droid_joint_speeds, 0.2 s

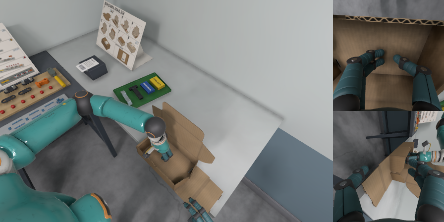R joints 13 60 -5 114 114 -64 -61, 377 -197 55, 13 88 -46, 8 46 89, 90, tips 0 -55 146, 12 52 147, -12 53 147. L joints 81 38 -64 98 74 -90 -17, 470 49 18, 9 -4 -100, 2 100 -4, 19, tips 0 19 143, 12 -17 145, -12 -16 145. Torso joints 474. Base. Camera 240 -182 759, 45 41 -80, 70 -72 2

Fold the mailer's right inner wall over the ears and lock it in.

[0.12, -0.14, -0.16, -0.24, -0.08, -0.04, -0.15, 0.30, 0.000, -0.006, -0.003, 0.000, 0.000, 0.000, 0.000, 0.008, -0.002, 0.00, 0.00, 0.00, 0.00, 0.00, 0.00, -0.01, 0.85, 0.000, 0.013, 0.004, 0.000, -0.014, 0.004, 0.000, -0.017, 0.004, 0.000, 0.000, 0.000, 0.00]
